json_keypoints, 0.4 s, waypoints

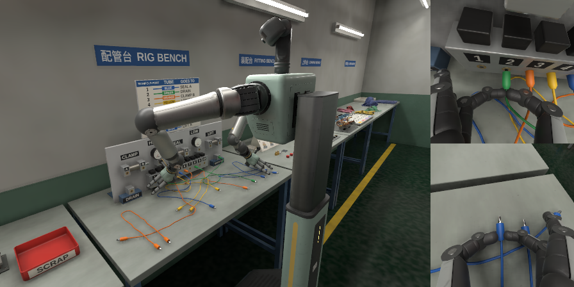R 342 -320 6, -26 -63 -73, -96 23 15, 7, tips 0 -16 129, 23 78 145, 0 9 131, -23 93 137. L 578 288 45, 64 -7 -77, -1 -100 8, 0, tips 0 14 128, 23 -92 138, 0 -1 129, -23 -90 139. Base. Camera -458 931 637, 67 -68 -29, -72 -70 -2
{"right": {"points": [373.8, -244.8, 94.5, 355.3, -323.0, 4.3, 329.0, -316.6, 8.4], "thumb": [0.0, -15.6, 128.9], "index": [23.0, 77.5, 145.4], "middle": [0.0, 9.5, 131.0], "ring": [-23.0, 93.0, 137.0]}, "left": {"points": [501.9, 295.7, 137.2, 578.4, 277.7, 46.0, 578.6, 297.7, 44.4], "thumb": [0.0, 14.5, 128.1], "index": [23.0, -92.4, 137.7], "middle": [0.0, -1.3, 129.3], "ring": [-23.0, -90.1, 139.2]}, "base": [0.0, 0.0, 0.000]}

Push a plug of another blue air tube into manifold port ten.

{"right": {"points": [373.4, -245.5, 92.3, 353.1, -323.7, 3.0, 333.8, -319.1, 5.6], "thumb": [0.0, 1.0, 118.4], "index": [23.0, 77.1, 145.5], "middle": [0.0, -16.5, 109.9], "ring": [-23.0, 88.4, 139.6]}, "left": {"points": [517.3, 295.0, 138.8, 595.1, 277.9, 48.5, 595.1, 298.2, 47.0], "thumb": [0.0, 8.0, 126.0], "index": [23.0, -88.9, 139.5], "middle": [0.0, 7.0, 125.5], "ring": [-23.0, -90.9, 138.1]}, "base": [0.1, 0.1, 0.000]}
